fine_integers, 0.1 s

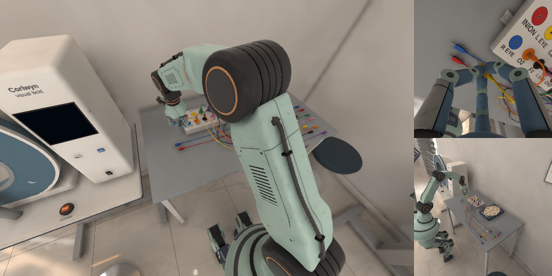R 541 122 119, 8 -7 -99, 12 -99 8, 3, tips 0 -5 144, 11 5 146, -11 4 146. Base. Head -22 52. Camera 46 182 629, 57 -23 -79, -37 -93 0
54116,12209,11936,30558,1831,1119,304,0,-488,14436,1084,469,14616,-1108,427,14593,0,0,0,-3823,9084

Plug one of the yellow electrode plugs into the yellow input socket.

57393,9943,11904,28854,2317,1187,0,0,-97,14201,-1206,-67,13214,1192,-74,13292,-2,-21,1,-3818,9083
